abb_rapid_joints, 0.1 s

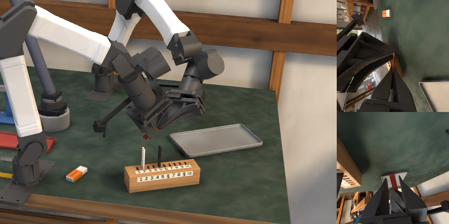R joints 29 -10 127 32 73 -14, 313 -118 83, 30 49 -82, -75 65 11, 30. L joints 37 30 91 25 45 33, 344 -91 97, -11 -81 -58, 28 53 -80, 3. Camera 612 -1382 755, -17 89 -43, 98 21 5
T_ROB_R: MoveAbsJ [28.6,-10.2,126.6,31.9,73.4,-13.8], vmax, fine, tool0;
T_ROB_R: g_MoveTo 29.9;
T_ROB_L: MoveAbsJ [37.5,29.6,90.6,24.8,44.7,33.0], vmax, fine, tool0;
T_ROB_L: g_MoveTo 2.9;

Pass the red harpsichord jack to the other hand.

T_ROB_R: MoveAbsJ [27.9,-12.8,128.8,32.3,72.9,-14.6], vmax, fine, tool0;
T_ROB_L: g_MoveTo 0.0;
